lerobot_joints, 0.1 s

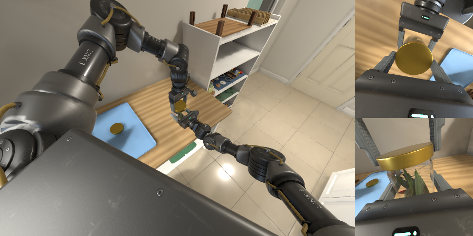R joints 52 -5 -107 56 27 6 -114, 555 241 136, 38 92 -5, 93 -38 1, 82. L joints 106 24 -127 96 -58 11 -129, 551 231 204, 1 0 -100, -94 34 -1, 90. Torso joints 884. Base. Head 26 53. Camera 117 32 721, 54 26 -80, 43 -90 0
{"right_j1.pos": 52.3, "right_j2.pos": -4.8, "right_j3.pos": -107.3, "right_j4.pos": 55.9, "right_j5.pos": 26.7, "right_j6.pos": 6.3, "right_j7.pos": -114.5, "right_grip.pos": 74, "left_j1.pos": 106.4, "left_j2.pos": 24.1, "left_j3.pos": -127.5, "left_j4.pos": 96.2, "left_j5.pos": -58.0, "left_j6.pos": 11.4, "left_j7.pos": -129.3, "left_grip.pos": 82, "t1.pos": 884.4, "forward.pos": 0.0, "left.pos": 0.0, "turn_left.pos": 0.0, "pan.pos": 25.7, "tilt.pos": 53.5}

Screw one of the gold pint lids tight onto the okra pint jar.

{"right_j1.pos": 54.3, "right_j2.pos": -5.7, "right_j3.pos": -108.2, "right_j4.pos": 49.9, "right_j5.pos": 23.5, "right_j6.pos": 19.0, "right_j7.pos": -110.9, "right_grip.pos": 64, "left_j1.pos": 106.8, "left_j2.pos": 23.8, "left_j3.pos": -128.4, "left_j4.pos": 96.3, "left_j5.pos": -57.2, "left_j6.pos": 11.6, "left_j7.pos": -155.1, "left_grip.pos": 68, "t1.pos": 885.1, "forward.pos": -0.1, "left.pos": 0.0, "turn_left.pos": 0.0, "pan.pos": 25.7, "tilt.pos": 53.4}
